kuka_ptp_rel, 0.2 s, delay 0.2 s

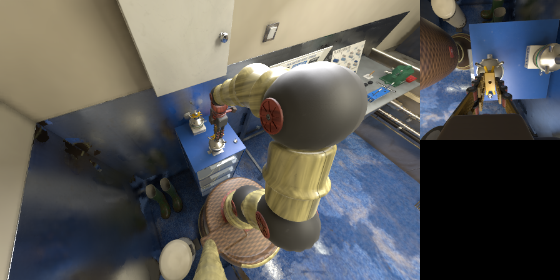R joints 12 -14 35 112 0 47 -101, 417 -83 189, -1 0 -100, 100 -1 -1, 24. Torso joints 258. Camera 36 160 854, 47 -24 -85, -45 -89 0

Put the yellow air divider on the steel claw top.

PTP_REL {A1 0.01, A2 0.00, A3 0.05, A4 0.06, A5 0.00, A6 -0.11, A7 -0.01}
GRIP(19.5)
